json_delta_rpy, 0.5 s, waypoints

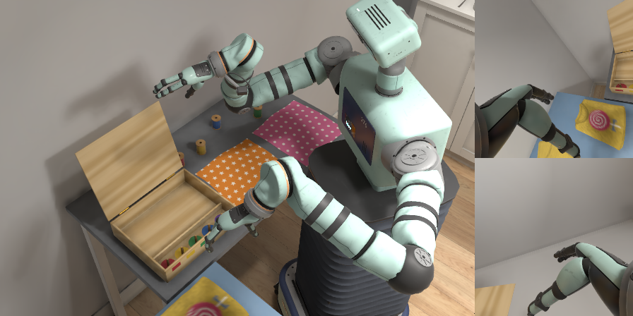R 553 -111 508, 63 -25 -74, 77 37 53, 81, tips 13 -10 103, 18 89 104, 3 90 105. L 515 276 410, 0 0 -100, -100 0 0, 81, tips 13 10 103, 18 -89 104, 3 -90 105. Base. Camera 673 897 1332, -18 -66 -72, -96 28 -1

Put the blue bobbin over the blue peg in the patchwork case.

{"right": {"position": {"x": -18.3, "y": 29.1, "z": -98.3}, "rotation": {"roll": -6.0, "pitch": 7.8, "yaw": 15.7}, "thumb": {"thumb_x": -0.1, "thumb_y": 0.1, "thumb_z": 0.0}, "index": {"index_x": 0.1, "index_y": -0.1, "index_z": 0.0}, "middle": {"middle_x": 0.0, "middle_y": -0.1, "middle_z": 0.0}}, "left": {"position": {"x": 0.1, "y": -0.2, "z": 0.0}}}
